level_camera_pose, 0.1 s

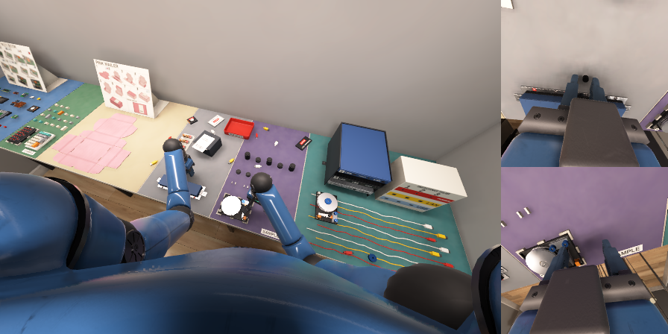R 37 749 261, 0 100 0, 87 0 -49, 66. L -335 790 455, 0 100 0, 94 0 -35, 26. Base. Camera 821, 0 85 53, 100 0 0
R509687315500600500587500451066 L416697364500600500594500465026 B500500500

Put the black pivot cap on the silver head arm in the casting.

R522687312501600500593499464044
